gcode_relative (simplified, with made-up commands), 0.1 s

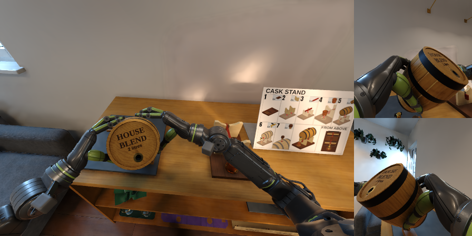R 422 16 243, 12 88 -45, 63 28 72, 96, tips 6 -25 117, 19 111 122, 3 108 125, -12 101 122, -28 100 105. L 411 91 243, 31 -88 -37, -67 7 -74, 96, tips 5 27 115, 19 -110 122, 4 -107 125, -13 -102 121, -28 -101 104. Base. Head -13 41. Camera 109 -8 570, 73 -17 -66, -23 -97 1

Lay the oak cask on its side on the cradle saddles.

T1 G91 G1 X-0.8 Y-2.0 Z0.4
T2 G91 G1 X-0.7 Y-1.9 Z0.4 A0.1 B-0.1 C0.0 S96.0
M100 (base) -8.8 -19.2 -2.6
